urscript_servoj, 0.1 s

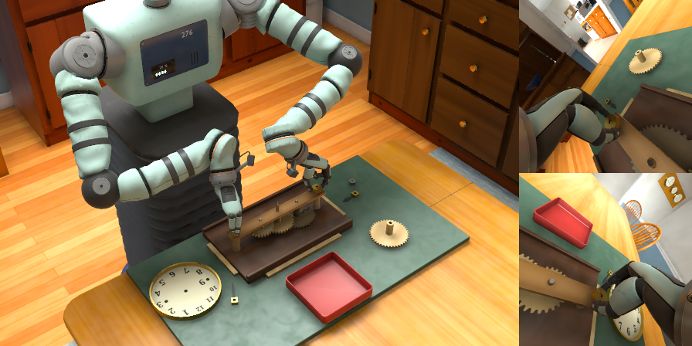R joints 46 25 -65 110 62 -136 149, 414 -60 103, 0 0 -100, 91 -41 0, 10, tips 13 23 104, 13 56 105, 5 36 59. L joints 63 42 -81 107 106 -143 -149, 413 197 102, 0 0 -100, -24 -97 0, 12, tips 13 -22 104, 13 -56 105, 5 -37 59. Torso joints 286. Base. Camera 1453 -682 1264, -64 43 -63, 58 81 -3
servoj([0.8038, 0.4397, -1.1324, 1.9202, 1.0791, -2.3653, 2.5976]) # right
rq_move(223) # right
set_thumb([0.013, 0.023, 0.104]) # right
set_index([0.013, 0.056, 0.105]) # right
set_middle([0.005, 0.036, 0.059]) # right
servoj([1.1061, 0.7395, -1.4150, 1.8712, 1.8425, -2.4936, -2.5956]) # left
rq_move(218) # left
set_thumb([0.013, -0.022, 0.104]) # left
set_index([0.013, -0.056, 0.105]) # left
set_middle([0.005, -0.037, 0.059]) # left
set_torso([0.286])
set_base([0.000, 0.000, 0.0000])

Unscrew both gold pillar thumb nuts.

servoj([0.8789, 0.5909, -1.2358, 2.0043, 0.9189, -1.9533, 2.1946]) # right
rq_move(255) # right
set_thumb([0.014, 0.038, 0.100]) # right
set_index([0.016, 0.038, 0.099]) # right
set_middle([0.005, 0.036, 0.057]) # right
servoj([1.2073, 0.7004, -1.4855, 1.7292, 2.0663, -2.4312, -2.3520]) # left
rq_move(255) # left
set_thumb([0.013, -0.031, 0.102]) # left
set_index([0.014, -0.050, 0.104]) # left
set_middle([0.005, -0.037, 0.056]) # left
